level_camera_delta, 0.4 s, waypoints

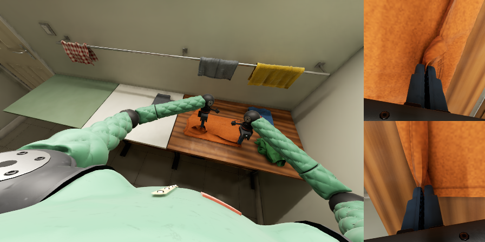R 406 783 386, -8 95 -30, 22 31 92, 3. L 151 764 514, -7 95 -30, -22 -31 -92, 3. Base. Camera 826, 0 81 59, 100 0 0

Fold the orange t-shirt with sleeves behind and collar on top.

R501507502497500501497 L502522504497500501498 B500500500
